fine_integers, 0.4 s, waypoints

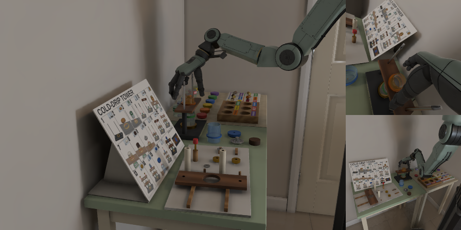R 497 -439 168, 4 -2 -100, 99 9 4, 114, tips 20 -12 148, 30 124 149, 8 118 150, -13 48 80. Base. Camera 1053 879 529, -33 -89 -30, -94 35 -1
49659,-43923,16787,20866,22861,247,11375,2044,-1161,14800,3023,12418,14934,809,11830,15012,-1327,4827,7951,0,0,0

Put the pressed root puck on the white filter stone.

48608,-43601,17776,20867,22859,248,11348,1896,-964,14864,3095,11857,14984,853,11987,14984,-1327,4837,7944,29,0,-1
